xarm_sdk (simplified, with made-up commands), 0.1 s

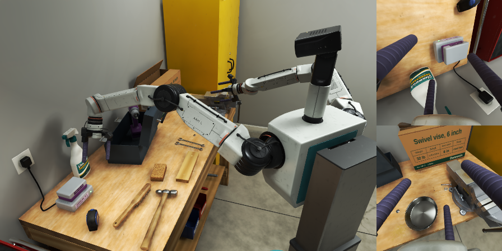R 875 -104 217, 81 47 -34, 57 -54 62, 116. L 579 742 173, -30 29 -91, -72 55 42, 116. Camera -500 734 873, 80 -36 -49, -43 -90 -3
right.set_servo_cartesian([874.9, -104.3, 216.6, 119.0, -45.0, 98.7])
right.set_gripper_position(850)
left.set_servo_cartesian([578.8, 742.0, 172.6, 155.2, 2.7, -128.4])
left.set_gripper_position(848)

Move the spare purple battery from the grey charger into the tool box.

right.set_servo_cartesian([874.9, -103.9, 216.6, 119.0, -45.1, 98.7])
left.set_servo_cartesian([540.7, 776.6, 163.8, 147.4, 2.3, -133.5])
